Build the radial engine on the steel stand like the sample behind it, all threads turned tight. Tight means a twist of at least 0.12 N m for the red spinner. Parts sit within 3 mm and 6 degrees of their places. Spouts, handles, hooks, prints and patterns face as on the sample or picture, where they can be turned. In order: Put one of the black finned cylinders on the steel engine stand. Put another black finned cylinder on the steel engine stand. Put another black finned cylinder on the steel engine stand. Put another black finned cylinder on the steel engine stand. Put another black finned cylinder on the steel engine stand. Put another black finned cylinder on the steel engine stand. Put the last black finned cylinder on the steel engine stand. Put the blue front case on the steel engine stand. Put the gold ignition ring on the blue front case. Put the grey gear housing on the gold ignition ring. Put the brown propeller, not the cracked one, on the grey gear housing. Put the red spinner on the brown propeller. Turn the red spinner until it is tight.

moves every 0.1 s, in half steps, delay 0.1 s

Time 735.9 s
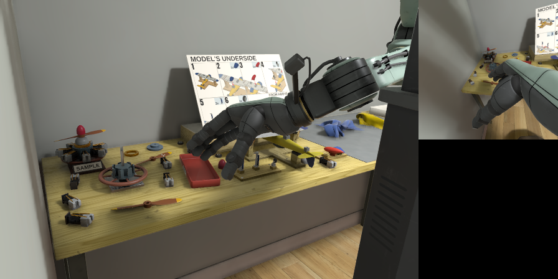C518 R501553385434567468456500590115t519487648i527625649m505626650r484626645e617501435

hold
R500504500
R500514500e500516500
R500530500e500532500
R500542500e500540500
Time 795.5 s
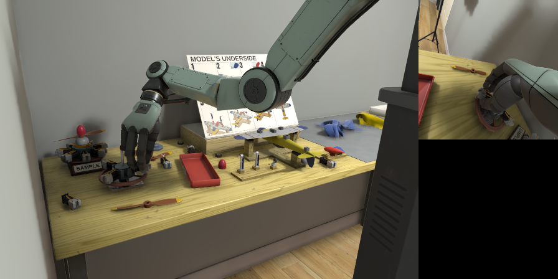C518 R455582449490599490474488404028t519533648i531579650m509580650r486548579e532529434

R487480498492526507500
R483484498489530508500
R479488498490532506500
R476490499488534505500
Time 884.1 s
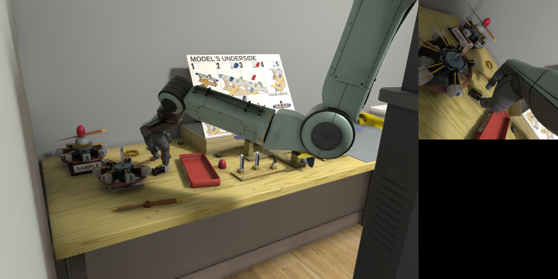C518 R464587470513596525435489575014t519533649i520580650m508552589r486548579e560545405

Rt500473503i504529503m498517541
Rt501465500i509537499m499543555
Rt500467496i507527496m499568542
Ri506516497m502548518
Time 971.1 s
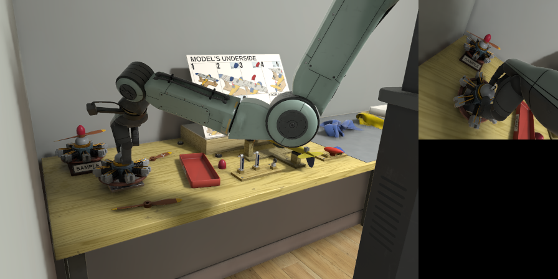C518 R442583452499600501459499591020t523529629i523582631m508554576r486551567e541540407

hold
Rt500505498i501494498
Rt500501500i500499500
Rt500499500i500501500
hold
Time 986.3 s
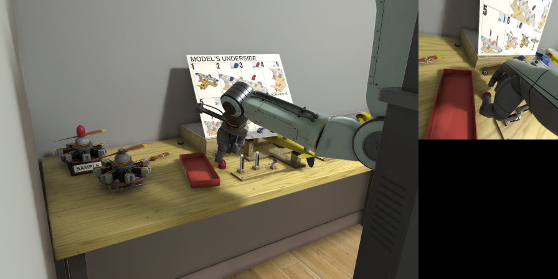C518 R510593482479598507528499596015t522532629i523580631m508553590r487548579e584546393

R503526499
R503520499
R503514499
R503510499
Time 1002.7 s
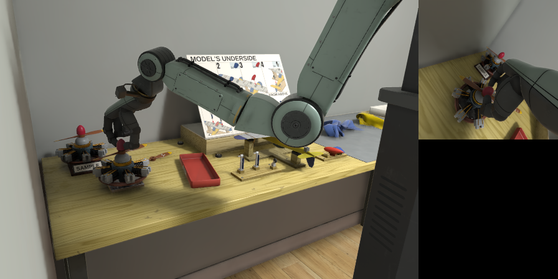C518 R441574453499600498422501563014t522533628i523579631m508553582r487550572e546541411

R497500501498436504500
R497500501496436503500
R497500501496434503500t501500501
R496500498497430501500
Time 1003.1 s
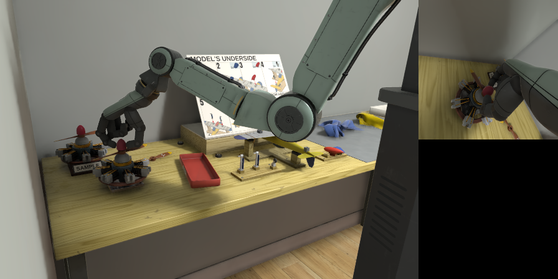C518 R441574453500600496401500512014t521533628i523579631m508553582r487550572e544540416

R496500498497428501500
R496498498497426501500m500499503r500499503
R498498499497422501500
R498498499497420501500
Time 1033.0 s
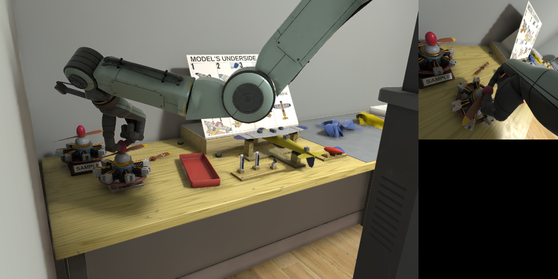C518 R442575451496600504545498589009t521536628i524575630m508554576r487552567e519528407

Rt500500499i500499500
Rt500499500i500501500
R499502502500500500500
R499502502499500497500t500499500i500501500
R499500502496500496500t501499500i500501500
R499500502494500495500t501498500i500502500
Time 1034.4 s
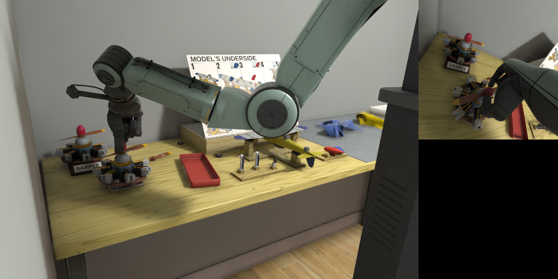C518 R442575452500600499485501599015t522532629i524578630m508554576r487552567e531535407

R499500502498426504500m500499504r500499504
R499500502498430504500
R499500502498434504500t500501500r500500501
R499500502498436504500m500500501
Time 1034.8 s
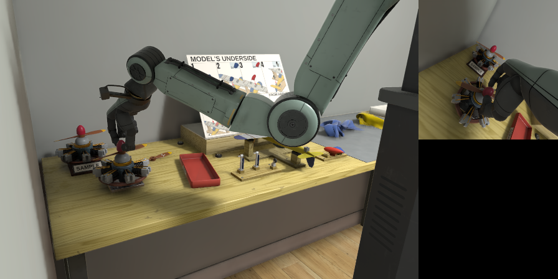C518 R441575452499600498435501576014t522533629i524579630m508553581r487550572e543540409

R496500503498436504500
R497502501497434501500t500501499
R497500501497434501500
R497500501496434503500t499501499
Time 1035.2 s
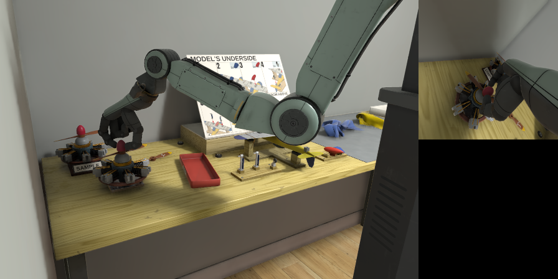C518 R441575452500600497409501541014t522533629i524579630m508553581r487550572e546541412

R497500501496434503500
R497500501497432501500
R497500501497430501500
R496500498497428501500
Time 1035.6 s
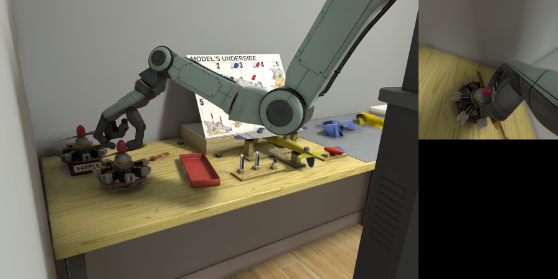C518 R440575453500600496400500490013t521534628i524579630m508553582r487550572e542538420

R496500498496426500500
R498498499496424500500t500500501
R499498497497422501500
R499498497497424501500
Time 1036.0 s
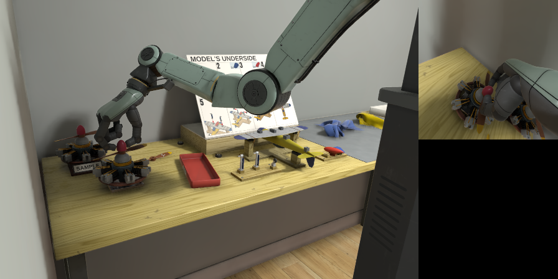C518 R440575452502600496426498433013t521534628i524579630m508553582r487550572e531530430

R499498497497430501500t501499500m500499504r500499503
R499498497498436499500m500499505r500498505
R499498497498438499500m500500506r500499506
R499498497498444499500
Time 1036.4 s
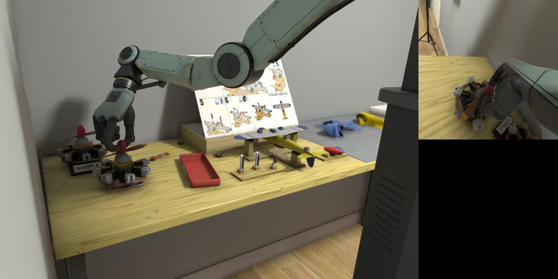C518 R440575452503600496470497405013t522533629i524579630m508552586r487549576e516516438

R499498497500450500500r500500503
R501498498500466500500m500500501
R501498498500486500500
hold
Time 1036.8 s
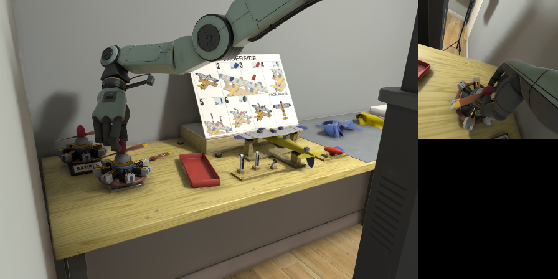C518 R440575451504600496501496400013t522533629i524579630m508553589r487549580e505502441

hold
hold
R500500500504500504500t500504500i500496500
R501500498506500510500t500505500i500495500
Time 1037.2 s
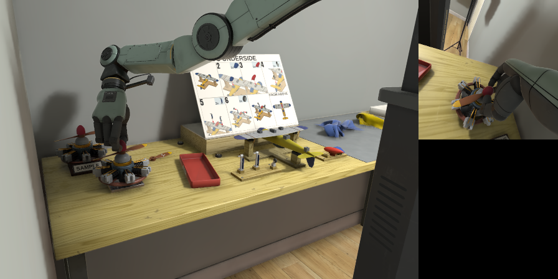C518 R440575451504600497502497400013t522533629i524579630m508552589r487549580e504501441

Ri500495500
R503500499502500501500t500500499i500499499
R502502501t501504498i501497498m500500498r500500497
R502502501500504500500t501507497i501494497m500500496r500500496
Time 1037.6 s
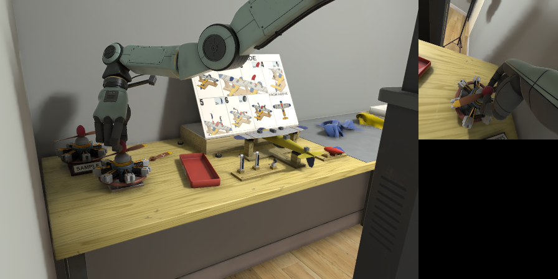C518 R440575451500600500502500400010t521535629i523576630m508552589r487549580e508507439

R502500501500520500500
R502500501498540499500t501508497i501493497m500500496r500500497
R501500503497556501500m500500496r500500497
R501500503499566502500i501493497m500500496r500500497
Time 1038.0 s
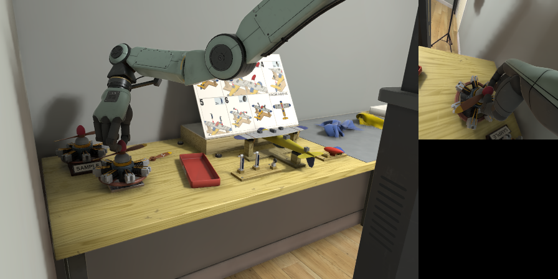C518 R440575451501600499486499401008t521536628i524575630m508553585r487549575e512512438

R501500503499574502500m500500496r500501497
R501500503498580504500t502507498m500500496r500501497
R502500501498582504500
R502500501499582502500m500501497r500501497
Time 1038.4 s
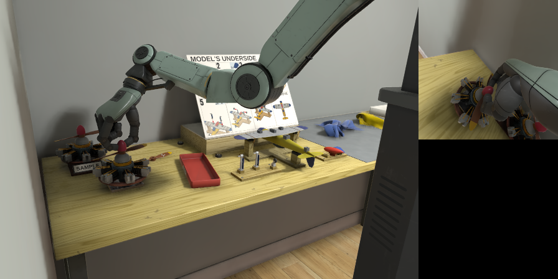C518 R440575452499600499436498423008t521537628i524575630m508553579r487549571e527527432

R502502501499582502500
R502502501498578504500
R502500501498572504500r500501499
R502500501499568502500
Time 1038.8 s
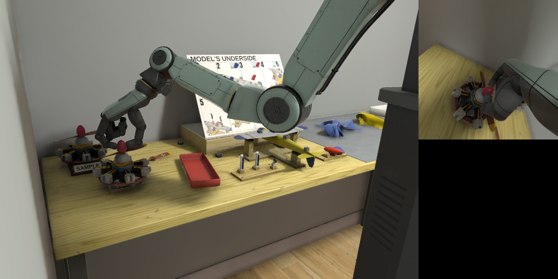C518 R441575453497600498402497480009t521537628i524575630m508554576r487550568e541537422

R500500500499566502500
R501502498499564502500
R501502498500564500500
R501502498500562500500
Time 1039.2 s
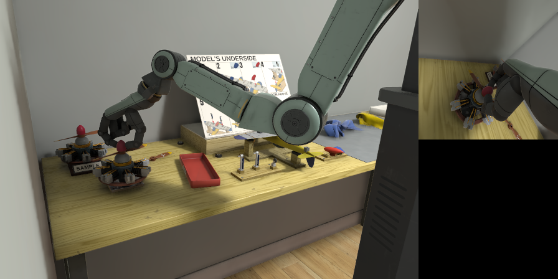C518 R441575453496600498403496524008t520537628i524575630m508554576r487551568e548541414

R502502496502562501500
R500502496500562500500
R498504495500564500500t505508497i501494499
R498504495500566500500
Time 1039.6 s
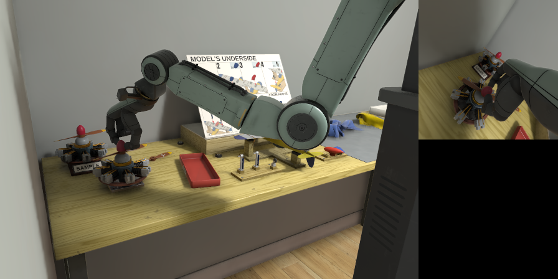C518 R442575453495600500429496570008t519537628i524574629m508554576r487551568e548542409

R498502495500566500500
R496504496499570497500
R496504496499574497500
R494502495500574500500
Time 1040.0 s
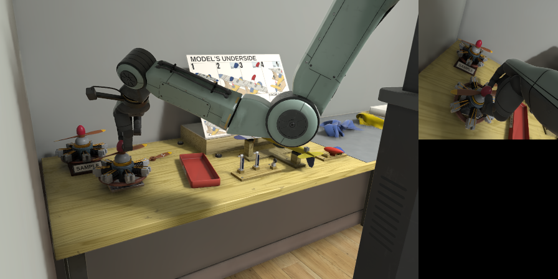C518 R443575452495600501473497596008t518537628i524574630m508554576r487551568e541540407

R491502496500564500500
R492502498499548497500
R494502499499524497500
hold
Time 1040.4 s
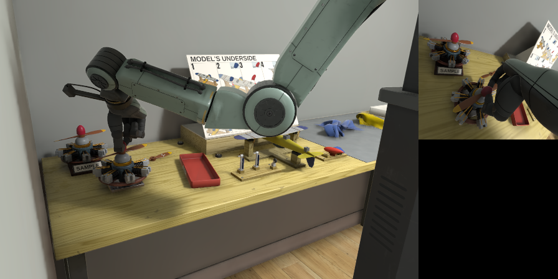C518 R443575452495600503514498599008t518537628i524574630m508554576r487551568e529534406

R495502502500502500500t508508497
hold
hold
R490504502496506494500t508510496i501493497
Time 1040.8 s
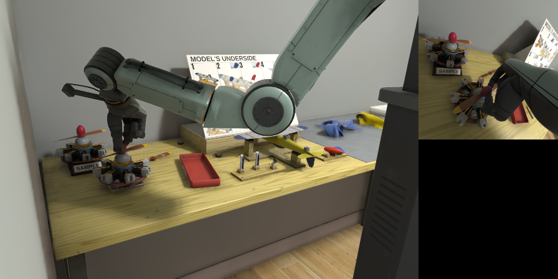C518 R443575452495600503516498599008t518537628i524574630m508554576r487551568e528534406

R486506502496512491500t509515493i502489494
R487506503496520494500t509517492i502487493
R490504502499526497500t506516493i502486493
R490504502502528501500
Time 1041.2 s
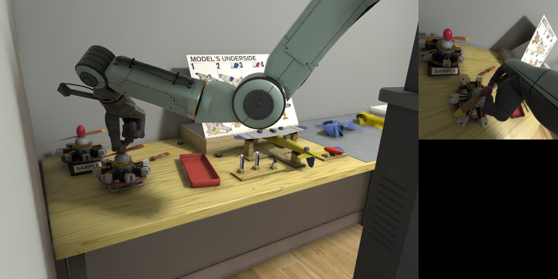C518 R443575451499600501524499597007t517537628i524574630m508554576r487551568e523531407

R493504501502528501500
R495504502502524501500i503486493
R495502502502516501500
R495502502500508500500
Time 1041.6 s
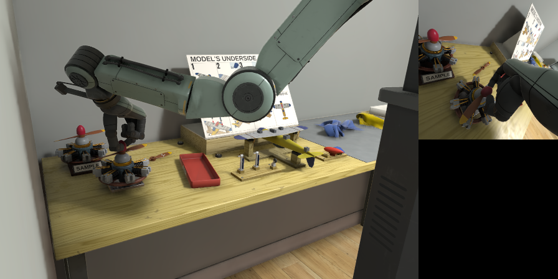C518 R443575451498600503543498590007t515537628i524574630m508554576r487551568e519528407

hold
hold
R497502501500500500500
hold
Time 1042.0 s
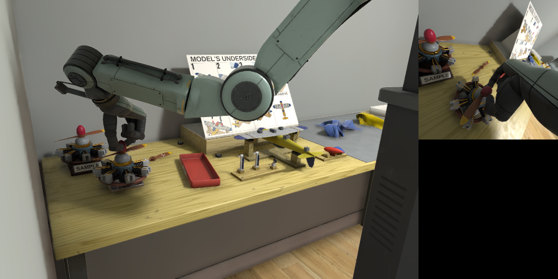C518 R443574451498600502545499589007t515538628i525573630m508554576r487551568e518527407

R497502501
hold
Rt506510496i501492496
Rt501502499i500498499
Rt500499500i500501500
Rt500499500
Rt500498500i500501500
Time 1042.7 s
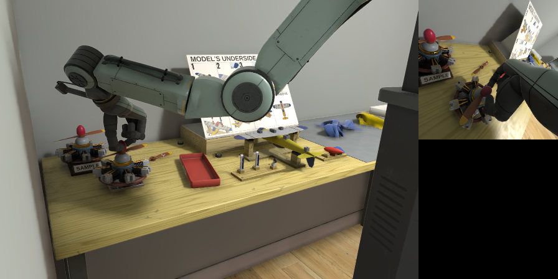C518 R443575451498600502545499589007t516537628i525574630m508554576r487551568e519527407

Rt500498500i500501500
Rt500496500i500504500
Rt500496500i500504500
Rt501498500m500500501r500500501
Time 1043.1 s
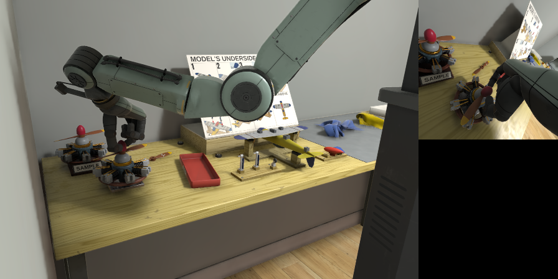C518 R443575451498600502545499589011t516534628i525576630m508554576r487551568e518527407

Rt503500500i499501500m500499506r500498505
Rt505501501i499501501m500500507r500497508
Rm500500507r500498508
Rt503501500m500500507r500499506
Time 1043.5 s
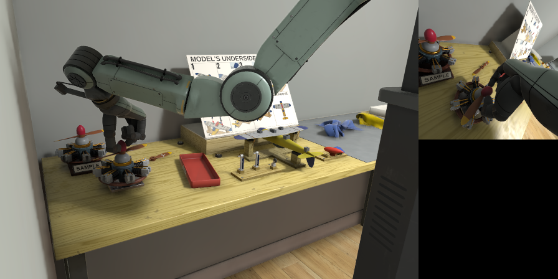C518 R443575451498600502545499589014t519533629i524579630m508553582r487549574e518527407

Ri499500500m499499506
Rt501500500r500500502
R499496502t501497500i499503500
R497488501t501494501i499506500
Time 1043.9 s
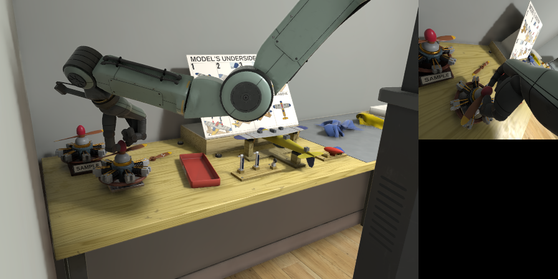C518 R442575451498600502545499589014t521533629i523579631m508552589r487548579e518527407

R497478501503498504500i499506500
R501468498504492509500t500496500
R506464496506486514500
R511460496510484521500
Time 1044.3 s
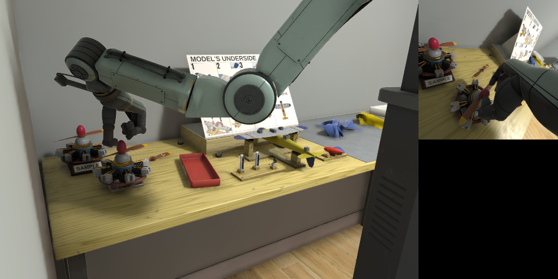C518 R442569451493600504541499591023t522527629i522586631m507552589r487548579e520528407

R513462497511482523500
R512462495512480521500
R514462494514478521500
R517462493515476519500
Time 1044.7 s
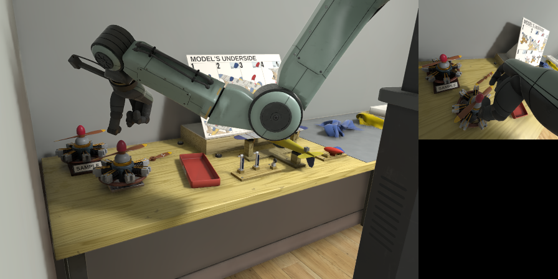C518 R444560451476597510528496596024t522526629i522586631m507552589r487548579e532536404

R521464493515474514500
R525466490513474509500
R528472489513474506500
R526480488512478504500
